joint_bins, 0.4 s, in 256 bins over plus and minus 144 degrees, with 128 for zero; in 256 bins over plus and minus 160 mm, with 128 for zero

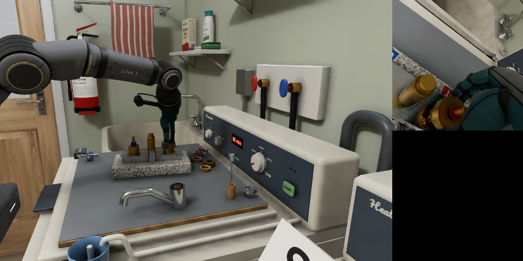R joints 10 50 37 59 -5 61 -55, 587 158 94, -5 -15 -99, 36 92 -15, 47, tips 13 10 105, 20 69 105, 6 69 106. Torso joints 578. Base. Camera 414 -615 335, 31 92 -25, 95 -32 0

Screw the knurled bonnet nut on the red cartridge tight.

128 129 128 126 128 130 126 149 128 128 128 128 128 128 128 128 128 128 128 128 128
